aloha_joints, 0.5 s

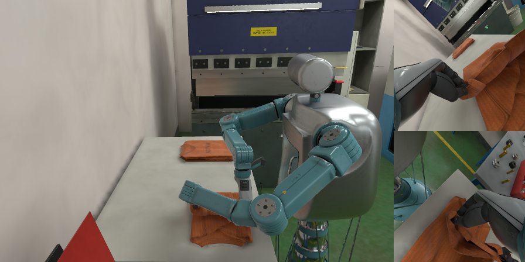R joints 78 4 -95 103 70 -78 12, 306 51 121, -2 -45 -89, 3 89 -45, 0, tips 14 41 125, 17 56 125, 4 54 125. L joints 59 29 -63 75 105 -57 -65, 507 50 122, 2 -29 -96, -3 96 -29, 0, tips 16 -35 124, 22 -46 124, 7 -47 125. Torso joints 354. Base. Camera 457 1056 811, 3 -94 -34, -100 -3 -3
[1.031, 0.502, -1.100, 1.305, 1.831, -0.990, -1.127, 0.00, 0.016, -0.035, 0.124, 0.022, -0.046, 0.124, 0.007, -0.047, 0.125, 1.363, 0.074, -1.660, 1.799, 1.216, -1.353, 0.211, 0.00, 0.014, 0.041, 0.125, 0.017, 0.056, 0.125, 0.004, 0.054, 0.125, 0.354, 0.000, 0.000, 0.000]

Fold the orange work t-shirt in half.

[0.970, 0.515, -1.090, 1.188, 1.910, -1.006, -1.317, 0.00, 0.019, -0.063, 0.112, 0.018, -0.028, 0.114, 0.005, -0.037, 0.119, 1.254, -0.045, -1.681, 1.609, 1.131, -1.339, 0.158, 0.00, 0.019, 0.073, 0.109, 0.020, 0.036, 0.117, 0.005, 0.044, 0.120, 0.354, 0.000, 0.000, 0.000]
